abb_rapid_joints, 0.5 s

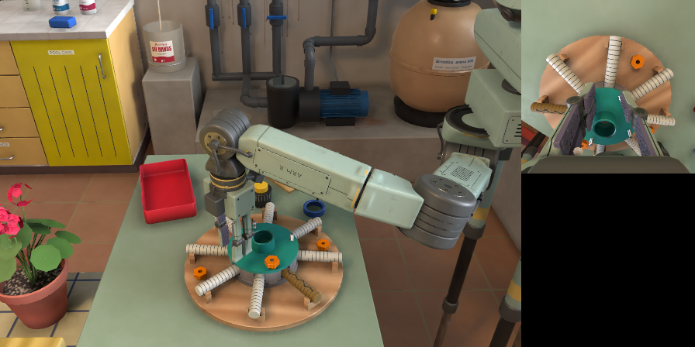R joints -68 106 78 86 75 102 110, 728 210 120, 1 0 -100, 75 -66 0, 37. Torso joints 608. Base. Camera 626 929 775, 5 -83 -56, -100 -4 -2
MoveAbsJ [-67.8,105.7,78.4,86.1,75.0,101.9,110.1], vmax, fine, tool0;
g_MoveTo 37.4;
Set_torso [608.2];
Set_base [0.0,0.0,0.0];

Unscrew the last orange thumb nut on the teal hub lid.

MoveAbsJ [-78.6,104.2,73.9,99.6,72.9,103.0,160.7], vmax, fine, tool0;
Set_base [-0.1,0.0,0.0];
